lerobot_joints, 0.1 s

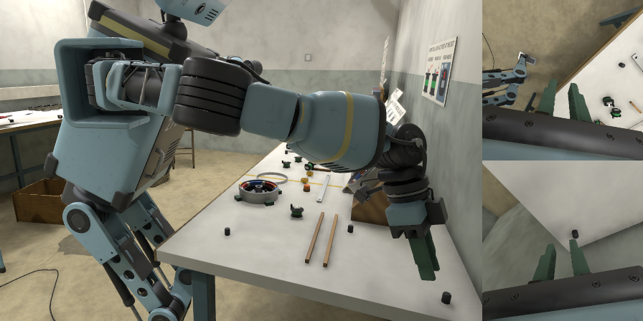R joints 116 43 -108 71 75 -64 -115, 670 -393 67, 32 -20 -92, 51 86 -1, 24. L joints 113 110 -82 136 -85 93 -47, 262 465 168, -1 -1 -100, 96 30 -1, 21. Torso joints 416. Base. Camera 433 -896 385, -15 95 -28, 99 15 0
{"right_j1.pos": 116.3, "right_j2.pos": 42.8, "right_j3.pos": -107.7, "right_j4.pos": 70.5, "right_j5.pos": 74.9, "right_j6.pos": -63.6, "right_j7.pos": -114.6, "right_grip.pos": 21, "left_j1.pos": 113.3, "left_j2.pos": 110.2, "left_j3.pos": -82.2, "left_j4.pos": 136.0, "left_j5.pos": -84.8, "left_j6.pos": 93.4, "left_j7.pos": -46.7, "left_grip.pos": 19, "t1.pos": 415.9, "forward.pos": 0.0, "left.pos": 0.0, "turn_left.pos": 0.0}

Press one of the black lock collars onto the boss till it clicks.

{"right_j1.pos": 116.2, "right_j2.pos": 42.7, "right_j3.pos": -107.6, "right_j4.pos": 70.1, "right_j5.pos": 75.0, "right_j6.pos": -63.5, "right_j7.pos": -114.9, "right_grip.pos": 21, "left_j1.pos": 113.3, "left_j2.pos": 110.1, "left_j3.pos": -82.2, "left_j4.pos": 136.1, "left_j5.pos": -84.8, "left_j6.pos": 93.4, "left_j7.pos": -46.5, "left_grip.pos": 19, "t1.pos": 415.9, "forward.pos": 0.2, "left.pos": 0.0, "turn_left.pos": 0.0}
